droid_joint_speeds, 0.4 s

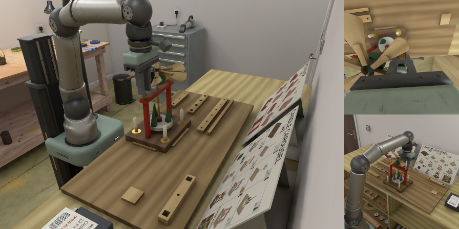R joints 39 10 31 78 -3 94 -7, 479 -92 1074, 0 3 -100, -1 -100 -3, 23. Torso joints 318. Base. Camera 903 -687 1381, -42 77 -48, 88 48 -1

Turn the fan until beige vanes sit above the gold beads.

[-0.10, 0.10, 0.00, -0.51, -0.06, 0.42, 0.06, 0.79, 0.000, 0.000, 0.000, 0.000]
